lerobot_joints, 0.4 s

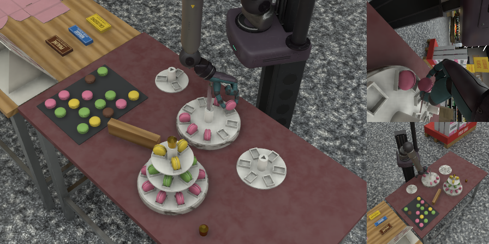R joints -13 47 16 123 -143 -51 -31, 210 242 76, -13 60 -79, -98 -21 0, 23, tips 15 20 124, 15 72 125, 7 45 62, -10 42 56, -22 42 51. Torso joints 753. Base. Camera 665 1454 1439, -15 -64 -75, -98 22 1
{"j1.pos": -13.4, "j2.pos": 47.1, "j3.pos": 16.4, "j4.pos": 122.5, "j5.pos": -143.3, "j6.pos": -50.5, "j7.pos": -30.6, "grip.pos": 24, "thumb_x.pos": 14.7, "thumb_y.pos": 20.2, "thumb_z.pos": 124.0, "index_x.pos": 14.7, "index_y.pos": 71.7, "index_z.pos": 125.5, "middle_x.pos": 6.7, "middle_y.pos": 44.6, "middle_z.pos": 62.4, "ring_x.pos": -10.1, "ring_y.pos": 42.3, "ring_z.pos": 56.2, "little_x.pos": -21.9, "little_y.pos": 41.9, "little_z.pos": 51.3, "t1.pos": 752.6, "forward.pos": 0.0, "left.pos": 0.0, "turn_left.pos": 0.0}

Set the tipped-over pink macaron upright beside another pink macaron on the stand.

{"j1.pos": -12.9, "j2.pos": 51.0, "j3.pos": 16.2, "j4.pos": 121.2, "j5.pos": -143.4, "j6.pos": -49.2, "j7.pos": -33.2, "grip.pos": 8, "thumb_x.pos": 16.0, "thumb_y.pos": 32.7, "thumb_z.pos": 121.6, "index_x.pos": 16.2, "index_y.pos": 60.2, "index_z.pos": 123.3, "middle_x.pos": 6.7, "middle_y.pos": 44.6, "middle_z.pos": 62.3, "ring_x.pos": -10.5, "ring_y.pos": 41.8, "ring_z.pos": 56.7, "little_x.pos": -21.5, "little_y.pos": 41.9, "little_z.pos": 51.2, "t1.pos": 752.6, "forward.pos": 0.1, "left.pos": -0.1, "turn_left.pos": 0.0}
